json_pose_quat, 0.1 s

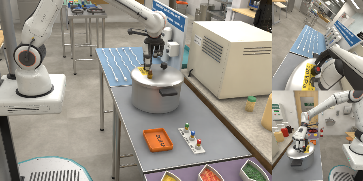R 616 111 203, 0 0 -100, 21 98 0, 55, tips 21 28 176, 34 104 178, 9 104 178, -14 58 92, -30 55 84. Base. Camera 333 -1186 735, 15 87 -46, 99 -15 5
{"arm": {"position": [0.616, 0.111, 0.203], "rotation": [0.000, -0.107, -0.994, 0.000], "gripper": 0.055, "thumb": [0.021, 0.028, 0.176], "index": [0.034, 0.104, 0.178], "middle": [0.009, 0.104, 0.178], "ring": [-0.014, 0.058, 0.092], "little": [-0.030, 0.055, 0.084]}, "base": [0.000, 0.000, 0.000]}

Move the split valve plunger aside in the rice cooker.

{"arm": {"position": [0.616, 0.111, 0.213], "ring": [-0.014, 0.057, 0.094]}}
